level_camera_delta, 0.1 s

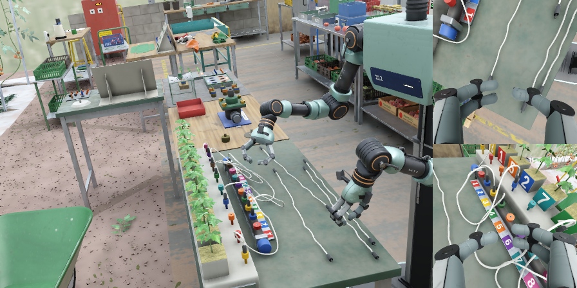R 57 716 1433, -39 66 -64, -92 -23 32, 20, tips 0 -19 129, 12 18 130, -12 18 130. L 286 737 1043, -27 95 16, 86 16 48, 20, tips 0 19 129, 12 -18 131, -12 -18 130. Base. Camera 843, -5 40 92, 99 12 0

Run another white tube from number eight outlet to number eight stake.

R532516550530485491499t500500500i500501500m500500500 L482516491491509491501t500501500i500499501m500500500
